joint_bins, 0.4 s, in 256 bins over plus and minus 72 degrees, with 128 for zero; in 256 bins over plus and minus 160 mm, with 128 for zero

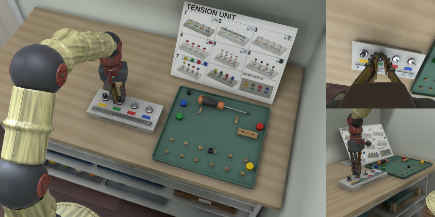R joints -23 14 31 88 1 46 -8, 562 232 64, 0 1 -100, 51 -86 0, 16. Torso joints 141. Camera 35 -401 1153, 44 35 -83, 60 -80 -3

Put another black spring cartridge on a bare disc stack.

128 128 128 128 128 128 128 50 128
